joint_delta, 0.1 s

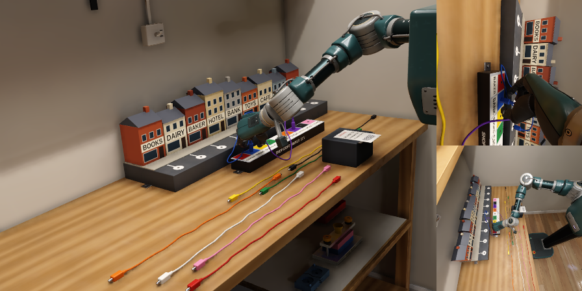R joints 87 27 -117 95 23 -65 48, 643 -93 60, 38 -58 -72, 82 57 -3, 15, tips 15 26 124, 15 68 125, 6 44 72, -10 40 65, -21 39 59. Torso joints 693. Base. Camera -221 1047 550, 62 -71 -32, -77 -64 -8

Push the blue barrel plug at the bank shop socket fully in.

R519496517521526458496501t500499500i501500500m500500501r500500501l500500500 T508 B500500500
